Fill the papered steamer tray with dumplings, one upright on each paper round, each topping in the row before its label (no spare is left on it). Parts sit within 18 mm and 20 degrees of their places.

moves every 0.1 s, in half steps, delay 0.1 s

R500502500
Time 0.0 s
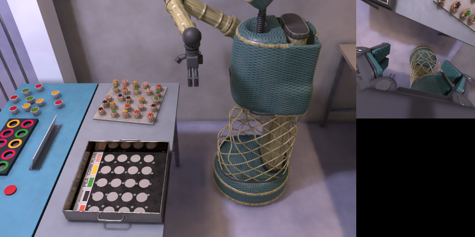C541 R503733596500600501502499600112e482673714

B500500502
B500500507
B501500515
B501500523
B501500531
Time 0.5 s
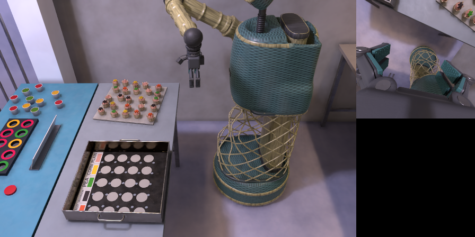C541 R506733591500600500496500600112e480673709

R503502497 B501500537
B502500544
B502500551
B502500557
B502500562
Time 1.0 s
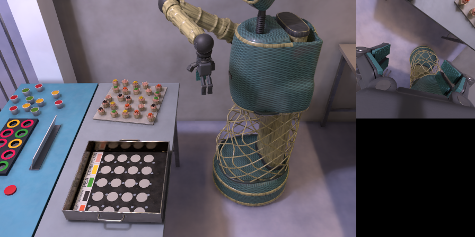C541 R521733573500600501478499598112e474673686

B503500567
R501502498 B503500572
B503500576
B503500579
B503500581
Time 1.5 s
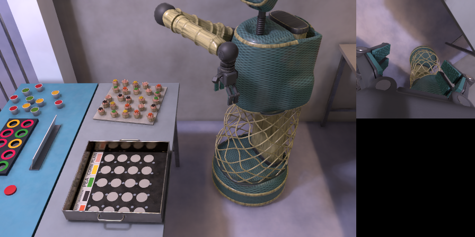C541 R546733554500600501455499589112e473673648

B503500583
B503500585
B503500586
B503500586
B503500584
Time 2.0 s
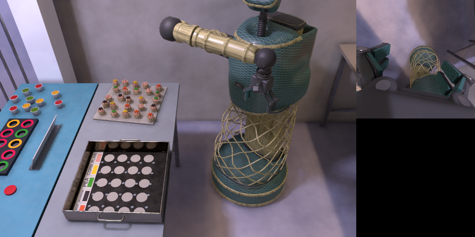C541 R583733539500600501429499571112e484673606

B503500582
B503500580
B503500578
B503500575
B503500570
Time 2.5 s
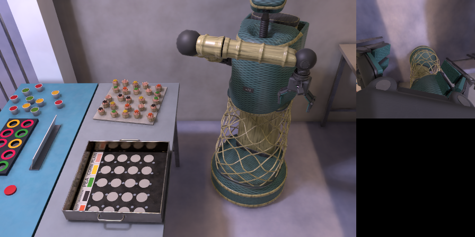C541 R620733537499600500412499547112e505673572

B503500565
B503500559
B502500554
B502500548
R499502502 B502500541
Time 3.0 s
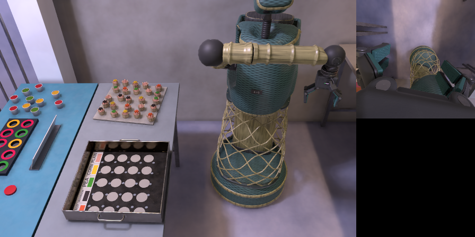C541 R648733542499600500403499525112e527673551

B501500534
B501500527
B501500519
R498502499 B501500512
hold
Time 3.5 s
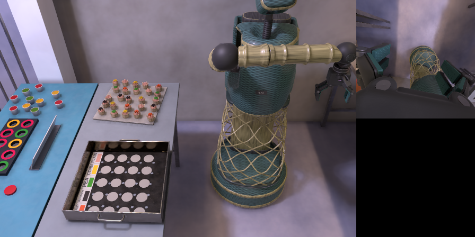C541 R657733545499600500402499518112e537673544

B505500501
B513500499
B522500499
B530500500
R498502499 B539500501
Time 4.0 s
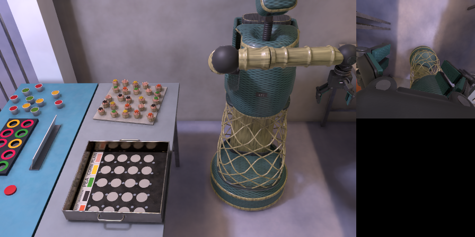C541 R654733535499600500402499518112e535673536

B546500501
B553500501
B559500501
B563500501
B567500500
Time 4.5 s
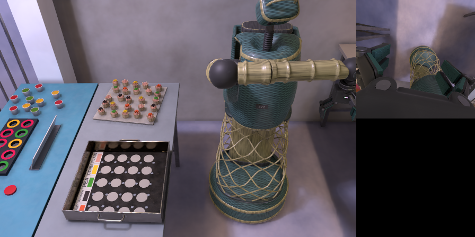C541 R649733505499600500402499518112e530673507

B570500500
B571500500
B571500500
B570500500
B568500500
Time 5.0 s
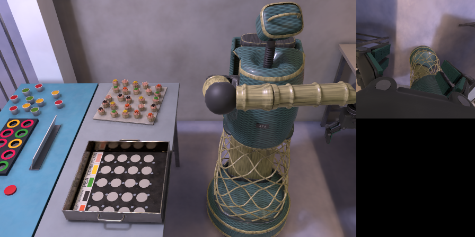C541 R643733467499600500402499518112e524673470

B564500500
B560500500
B555500500
B548500500
B541500500
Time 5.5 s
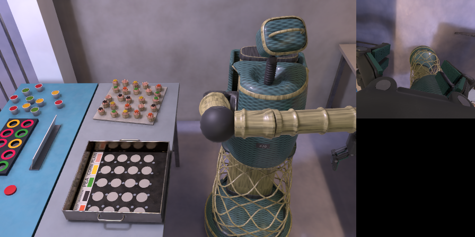C541 R638733438500600500402499518112e519673440

B533500500
B525500500
B516500500
hold
B501500496
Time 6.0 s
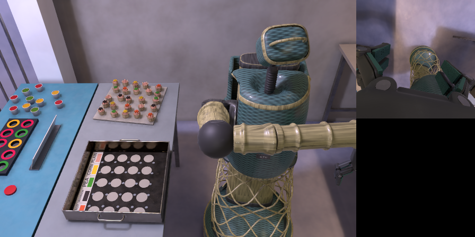C541 R636733429500600500402499518112e517673428

B500500489
B501500480
B501500471
R498502499 B501500463
B501500456
